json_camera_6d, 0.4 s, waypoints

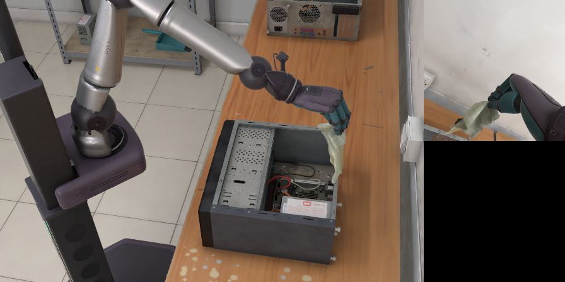R 300 -41 1295, 50 71 50, 82 -21 -53, 0, tips 14 39 126, 21 51 126, 3 49 127, -13 47 122, -28 49 109. Camera 1252, -7 -72 -69
{"arm": {"position": [0.300, -0.041, 1.295], "rotation": [0.273, -0.676, 0.685, 0.819, -0.210, -0.533], "gripper": 0.000, "thumb": [0.014, 0.039, 0.126], "index": [0.021, 0.051, 0.126], "middle": [0.003, 0.049, 0.127], "ring": [-0.013, 0.047, 0.122], "little": [-0.028, 0.049, 0.109]}}

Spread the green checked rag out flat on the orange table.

{"arm": {"position": [0.279, -0.013, 1.275], "rotation": [0.017, -0.683, 0.730, 0.860, -0.363, -0.359], "gripper": 0.000, "thumb": [0.016, 0.055, 0.122], "index": [0.020, 0.042, 0.123], "middle": [0.004, 0.045, 0.124], "ring": [-0.013, 0.047, 0.122], "little": [-0.028, 0.049, 0.109]}}
